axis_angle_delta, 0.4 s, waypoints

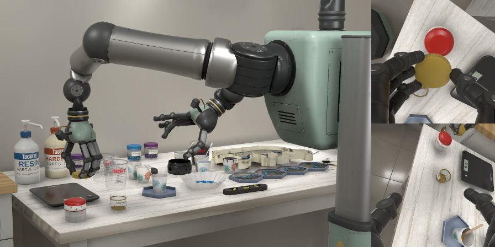R 488 179 209, 20 72 -66, 85 20 48, 84, tips 0 -52 145, 23 102 129, 0 50 147, -23 102 129. L 573 450 143, -4 -1 -100, 89 45 -4, 45, tips 0 31 144, 23 -20 146, 0 -32 146, -23 -22 147. Camera -1008 1079 548, 84 -52 -16, -53 -85 1

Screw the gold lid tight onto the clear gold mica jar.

right position: 0.0 -0.1 0.1; gripper: 8.4; thumb: 0.0 0.0 0.0; index: 0.0 0.1 0.0; middle: 0.0 0.0 0.0; ring: 0.0 0.1 0.0
left position: 0.0 0.0 0.0; gripper: 3.1; thumb: 0.0 -2.6 -0.9; index: 0.0 1.3 -0.4; middle: 0.0 1.4 -0.3; ring: 0.0 1.4 -0.5
